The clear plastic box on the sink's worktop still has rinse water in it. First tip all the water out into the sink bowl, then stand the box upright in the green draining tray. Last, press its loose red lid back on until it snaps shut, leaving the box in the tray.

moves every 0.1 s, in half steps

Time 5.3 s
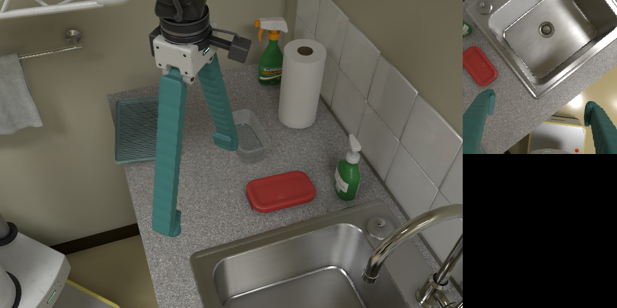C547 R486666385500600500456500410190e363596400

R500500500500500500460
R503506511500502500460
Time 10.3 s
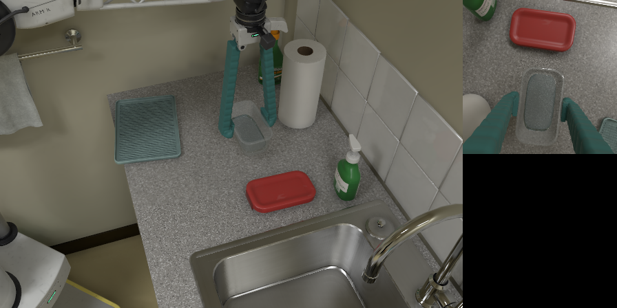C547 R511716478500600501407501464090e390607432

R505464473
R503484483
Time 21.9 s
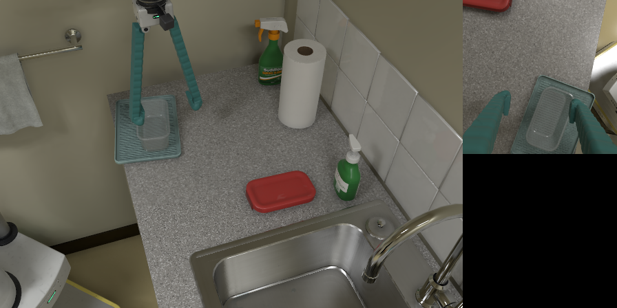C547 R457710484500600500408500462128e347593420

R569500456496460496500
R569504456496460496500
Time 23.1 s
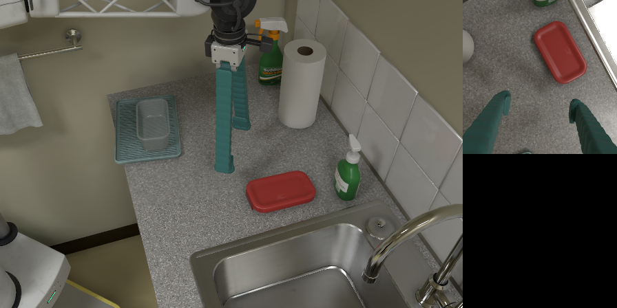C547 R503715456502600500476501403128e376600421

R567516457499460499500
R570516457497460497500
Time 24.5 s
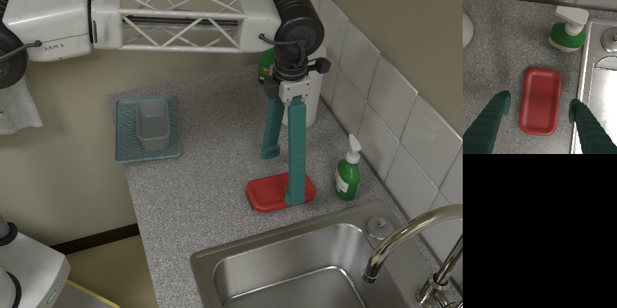C547 R531722438502600501532500405128e401610417

R500528500
R501546499
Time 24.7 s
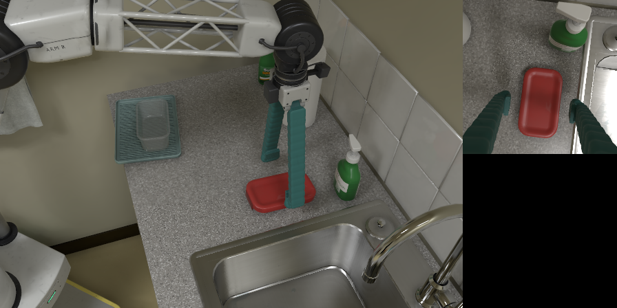C547 R531725438502600501532500405128e401610417

R501554499500500500460
R501548499500500497460
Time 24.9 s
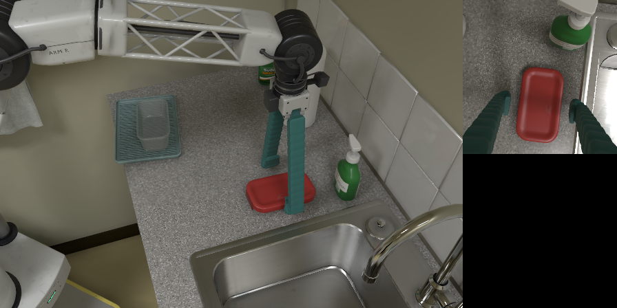C547 R531732438502600501532500405128e402611417

R499534499500500497460
R499516499
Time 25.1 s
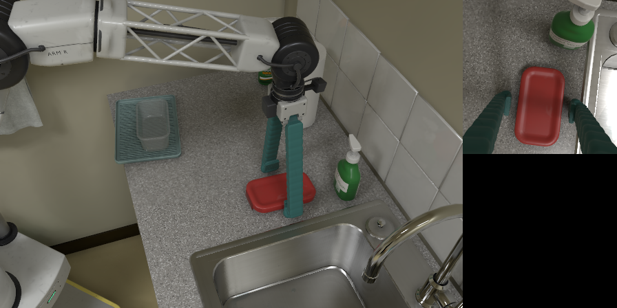C547 R531734438503600501532500405125e402611417

R500506500500500500460
R500498500500500500466
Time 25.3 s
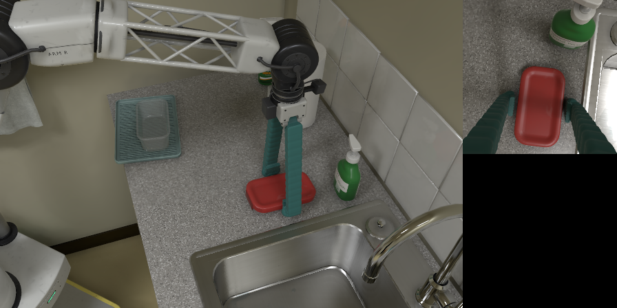C547 R531735438503600501532500405105e402611417

hold
hold
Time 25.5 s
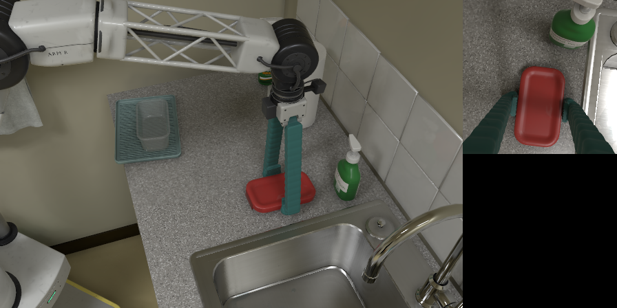C547 R531735438503600501532500405097e402611417

hold
hold
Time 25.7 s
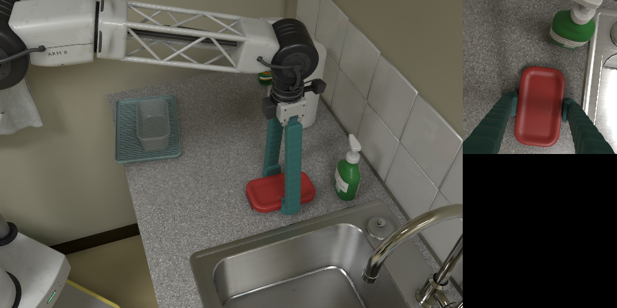C547 R531735438503600501532500405097e402611417

R500480500
R500456500501500499500
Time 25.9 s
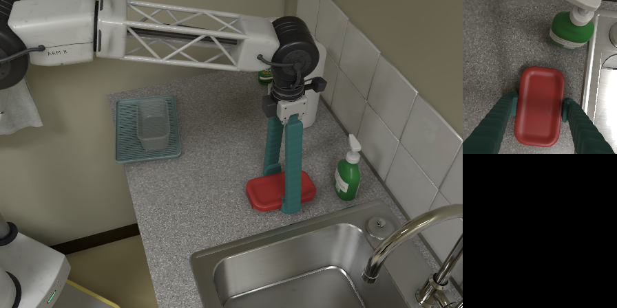C547 R531734438503600501532500405096e402610417

R496426501501500496500
R489410505503496494500
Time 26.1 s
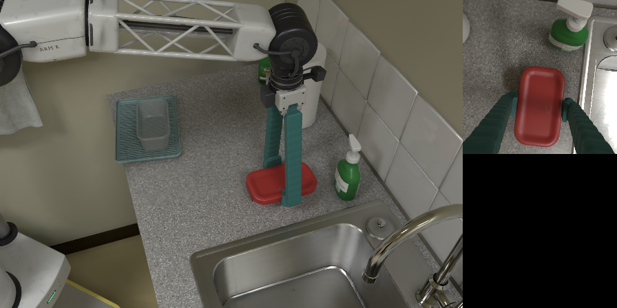C547 R531727438504600502532500405096e399609417

R473404518503486494500
R453420529503476497500
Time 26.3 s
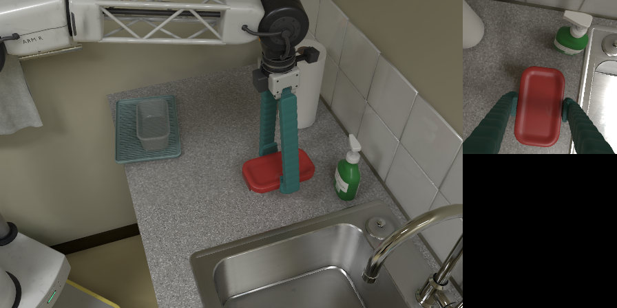C547 R527714440507600503538500408096e394607416

R436444540506470500500
R426472547506466503500
